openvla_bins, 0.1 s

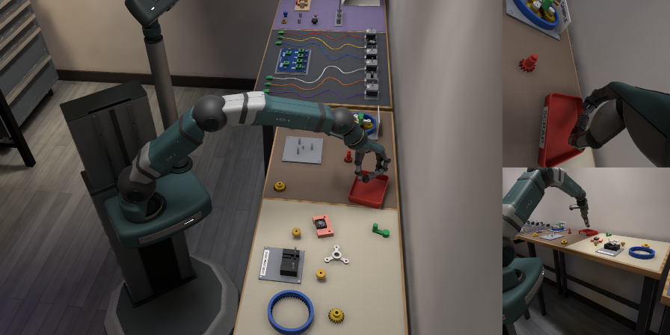R 364 18 1478, 10 88 46, 91 -27 32, 54, tips 15 10 124, 24 79 125, 6 81 125. Base. Camera 1117, -5 -73 -68

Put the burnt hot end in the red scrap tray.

128 129 129 128 128 128 104 128 128 128 128 128 128 128 128 128 128 128 128
